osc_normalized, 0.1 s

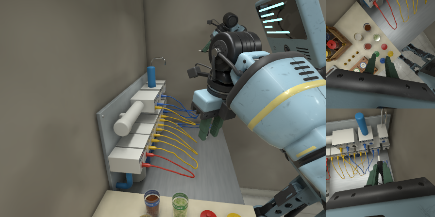R 421 -524 594, 62 -12 -77, -1 -99 15, 13. L 450 273 458, 14 -21 -97, -82 -57 0, 26. Base. Camera 496 688 693, 15 -91 -38, -99 -15 -3

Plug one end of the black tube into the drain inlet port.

[0.000, 0.000, 0.000, 0.000, 0.000, 0.000, 1.00, 0.000, 0.000, 0.000, 0.000, 0.000, 0.000, 0.53, 0.000, 0.000, 0.000]
